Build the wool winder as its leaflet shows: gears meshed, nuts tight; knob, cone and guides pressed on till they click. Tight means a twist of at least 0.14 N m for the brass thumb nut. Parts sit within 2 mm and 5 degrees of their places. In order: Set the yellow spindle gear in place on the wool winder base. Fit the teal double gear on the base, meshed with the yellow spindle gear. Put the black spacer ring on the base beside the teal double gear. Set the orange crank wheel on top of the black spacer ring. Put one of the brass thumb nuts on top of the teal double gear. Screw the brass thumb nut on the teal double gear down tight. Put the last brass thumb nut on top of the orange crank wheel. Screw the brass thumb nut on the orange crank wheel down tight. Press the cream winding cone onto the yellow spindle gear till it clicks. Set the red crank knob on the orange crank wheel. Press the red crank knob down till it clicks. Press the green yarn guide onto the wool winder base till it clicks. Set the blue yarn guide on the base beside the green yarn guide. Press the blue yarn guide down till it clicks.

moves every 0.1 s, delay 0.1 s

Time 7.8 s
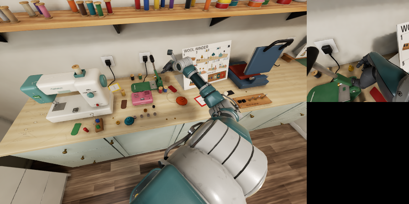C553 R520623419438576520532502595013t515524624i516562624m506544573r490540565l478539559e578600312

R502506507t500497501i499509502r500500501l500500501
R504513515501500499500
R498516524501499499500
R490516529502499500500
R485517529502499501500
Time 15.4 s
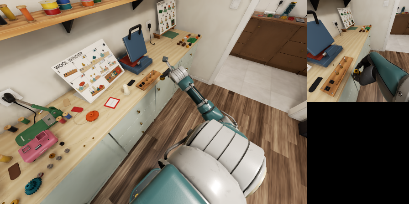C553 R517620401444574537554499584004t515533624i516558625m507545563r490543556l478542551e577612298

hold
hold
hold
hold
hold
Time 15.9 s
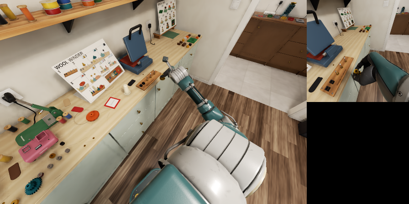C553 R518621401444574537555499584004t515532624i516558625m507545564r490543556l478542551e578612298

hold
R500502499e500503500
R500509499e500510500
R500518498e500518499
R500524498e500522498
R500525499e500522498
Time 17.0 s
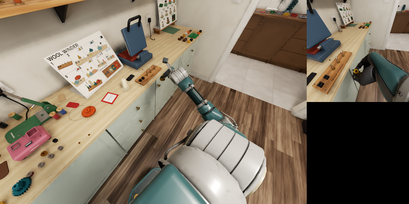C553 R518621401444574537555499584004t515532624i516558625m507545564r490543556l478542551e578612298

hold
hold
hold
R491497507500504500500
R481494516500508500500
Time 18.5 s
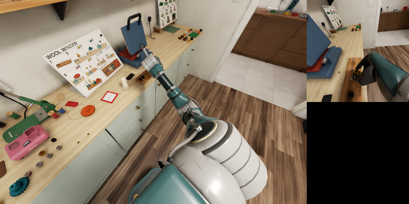C553 R496615421458574553577499563004t515532624i516557625m507545563r490543556l478542551e545612319

R494500503
R487502507
R484506508
R486509507499500501500
R491510505
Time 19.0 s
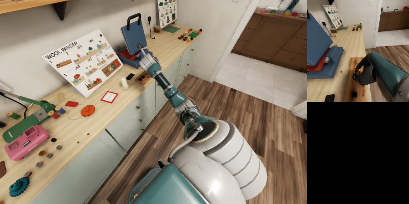C553 R491617424458574552577499563004t515532624i516557625m507545563r490543556l478542551e539611321

R496510503
R500508501
R501505500
R500503500
R500503500
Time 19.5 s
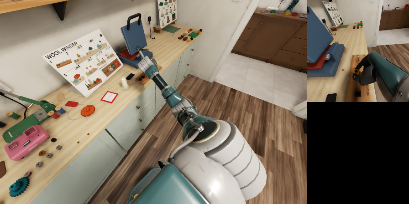C553 R489621426458574552577500563004t515532624i516557625m507545563r490543556l478542551e538612321

R500503499
R500503498
hold
hold
R500499499
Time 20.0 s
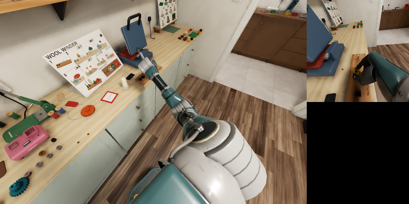C553 R489623426458574552577500563004t515532624i516557625m507545563r490543556l478542551e538612320

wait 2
R500502498
R500506498
R500510498
R500511499
R500510499e502500499
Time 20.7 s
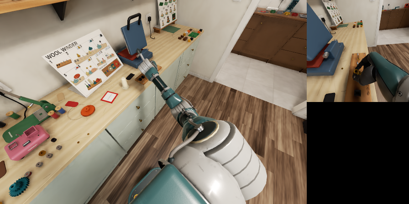C553 R489626426457574552577500563004t515532624i516557625m507545563r490543556l478542551e538613319

R500508499
R500506498
R500505498
R500503499
hold
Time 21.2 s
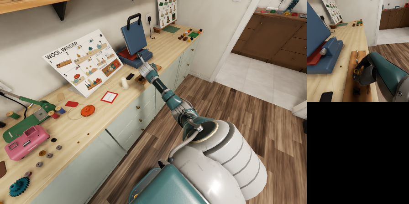C553 R489630426457574552577500563004t516532624i516557625m507545563r490543556l478542551e538614319

Rt500509497i501491497
Rt500511497i502489497
Rt500509498i501491498
R499499499t500503499i500497499
R499498499t500499500i500501499
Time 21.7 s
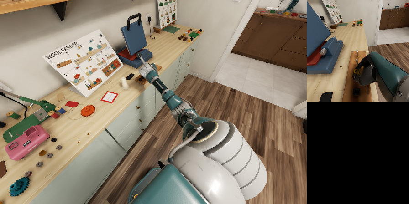C553 R489630426458574552577500563004t516531624i516557625m507545563r490543556l478542551e538614319

Rt500499500i500502499
R500498498t501498500i500502500
Rt500497500i499502500
R501497498t500495500i499506500m500500502r500499501l500499501
R502490496t499497500i499506500r500497503l500499504
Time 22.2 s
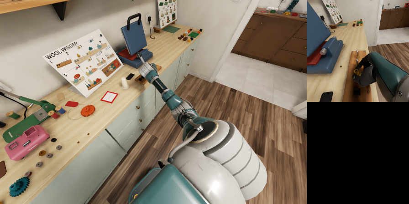C553 R489630426458574552577500563010t516528624i515561625m507545563r490542556l478541551e538614319

R503482493500499500500t500499500m500499507r500498506l500499503
R499480489500495500500t500495500i500508501m500499504l501499505
R493483485500491499500m500499507r500500503l501499504
R487488479500487499500m500500505r500500502l501499504
R482491473500484500500m499500505r500500502l500500502e517501495
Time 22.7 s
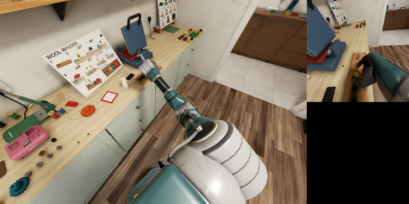C553 R487622419452575546569499572020t515522624i515572626m507543572r490540563l479539558e543614318

R479495469500483500500r500500502l500500502e519501494
R478497468500482500500m500500501r500500502l500500501
R478499468500481500500r500500502
R478500467500481500500
R479500467500481500500
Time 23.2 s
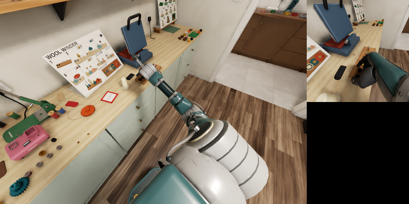C553 R475621403440575528543500591021t515521624i515572626m506544574r490540566l479539560e552615314

R479500468500481500500
R479501468500481500500
R479502468500481500500e513495500
R479501468500481500500e512493501
R479502468500482500500e510494502
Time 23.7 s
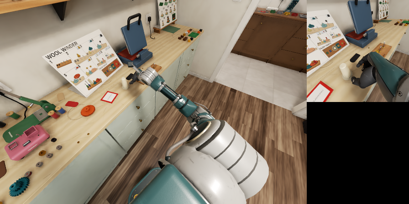C553 R464622385434575507509500600021t515521624i515572626m506544574r490540566l479539560e558613313

R479502469500482500500e507495502
R479503469499481500500
R478502469500481501500
R478502469500481501500
R478503469500481501500
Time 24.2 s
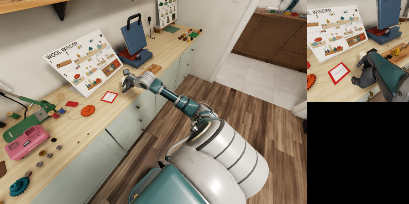C553 R452624368436575484476500597021t515521624i515572626m506544574r490540566l479539560e560611314

R478503470500482501500
R479503471500482500500
R480502472500483500500
R482502476499485501500
R485501480499488501500
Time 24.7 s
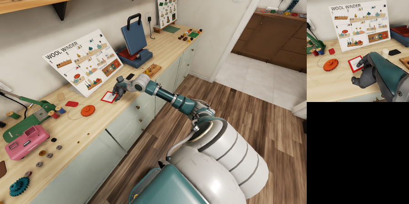C553 R442626354443574464447500585021t515521624i515572626m506544574r490540566l479539560e556610318

R491500488500493500500
R497500494500497500500
hold
hold
B500501501
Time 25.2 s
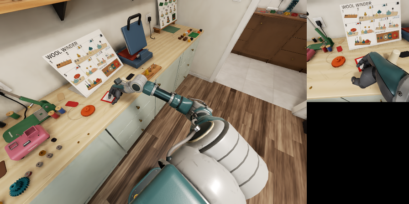C553 R440626350445574460442500581021t515521624i515572626m506544574r490540566l479539560e555610318

R500499499 B500504508
B499510521
B498518536
B496525550
B496530561
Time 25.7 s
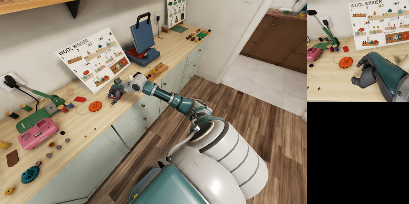C553 R439626350445574460442500581021t515521624i515572626m506544574r490540566l479539560e554610318

B495534569
B494536574
B494536575
B494535573
B495533567
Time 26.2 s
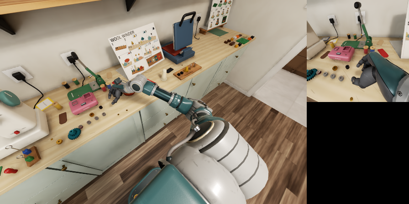C553 R440626350445574460442500581021t515521624i515572626m506544574r490540566l479539560e555610318

B495529559
B497523548
B498516534
B499509519
hold
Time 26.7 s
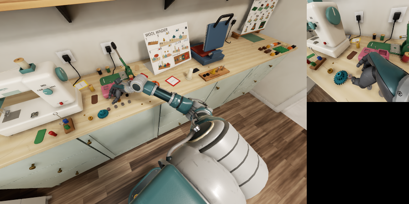C553 R440626351445574460442500581021t515521624i515572626m506544574r490540566l479539560e556610319

hold
hold
hold
hold
R494499493500497500500
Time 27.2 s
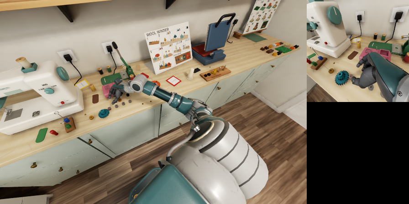C553 R440626351445574460442500581021t515521624i515572626m506544574r490540566l479539560e555610318

R489500487501494500500
R486500485501493500500
R488499486500494500500
R492499491
hold
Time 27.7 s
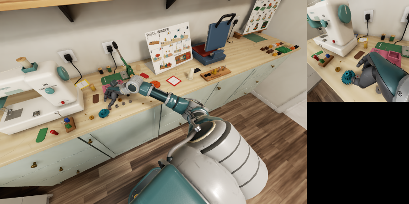C553 R434626345449574455434500575021t515521624i515572626m506544574r490540566l479539560e550611319

hold
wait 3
R501500499
hold
hold
hold
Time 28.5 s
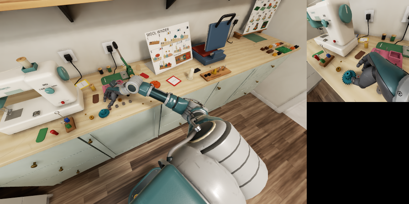C553 R435626345449574455434500575021t515521624i515572626m506544574r490540566l479539560e550611319

R495504492
R490509486
R487514484
R487515486
R489514489501500500500
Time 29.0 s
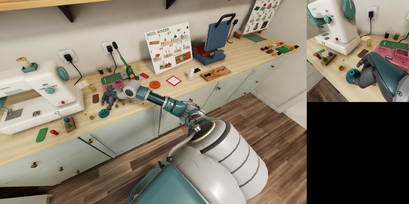C553 R430631340449574455434500575021t515521624i515572626m506544574r490540566l479539560e547614317

R491511491t500503500i500496500
R495507494t500505500i500494500
R497504496i500494500
Rt500504500i500494500
R499501498t499504500i500494500
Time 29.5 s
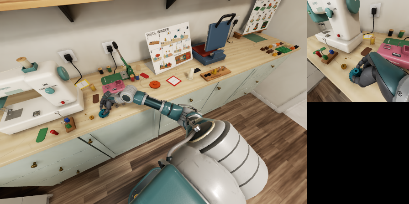C553 R427635337449574456434500575013t516526624i515566626m507544574r490540566l479539560e545616315

Rt499504500i500493500
Rt500504500i501493500
Rt500504500i500497499
Rt501504499i501494498
Rt501510497i502488496m500500498r500501498l500500498
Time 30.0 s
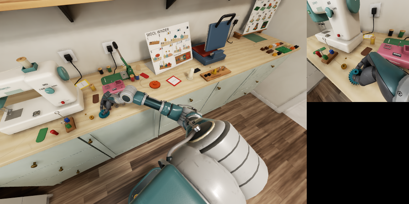C553 R427635337449574456434500575008t515529625i515561626m506544574r490540566l479539560e545616315

Rt501515495i503483494m500500497r500500497l501500497
Rt500509497i501489496m500500497r500500497
Rt501507498i501492497m500500497r500500497l501501497
R500498499i501493498m500500497r500500497
R500492499m500500497r500500497l500500498
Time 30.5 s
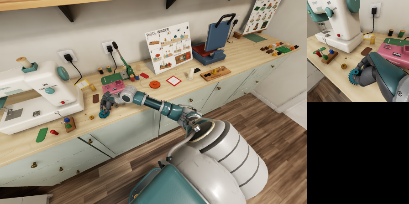C553 R427635337449574456434500575007t515529624i516559625m507544570r490540561l479540555e545616315

R500485499m500500497r500500497l500500498
R500480501
R499478504m500500497r500501498l500501498
R496481512
R494488518
